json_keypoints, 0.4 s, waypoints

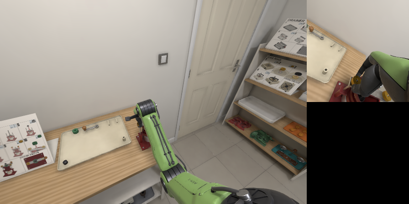R 608 -198 1048, 2 -1 -100, 99 -13 2, 10, tips 15 29 124, 15 64 125, 7 45 63, -10 43 56. Base. Camera 127 -40 1581, 71 -36 -61, -46 -89 0
{"arm": {"points": [605.5, -197.2, 1167.7, 593.1, -196.1, 1047.4, 622.5, -200.1, 1048.0], "thumb": [14.7, 29.5, 123.8], "index": [15.2, 63.6, 125.0], "middle": [6.9, 44.7, 63.1], "ring": [-10.0, 43.1, 56.3]}, "base": [0.0, 0.0, 0.000]}

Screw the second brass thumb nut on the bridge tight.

{"arm": {"points": [605.4, -197.3, 1167.9, 591.2, -196.0, 1047.6, 624.2, -200.5, 1048.3], "thumb": [2.2, 28.5, 123.7], "index": [26.8, 64.7, 124.9], "middle": [6.9, 44.8, 66.6], "ring": [-10.0, 41.4, 59.5]}}
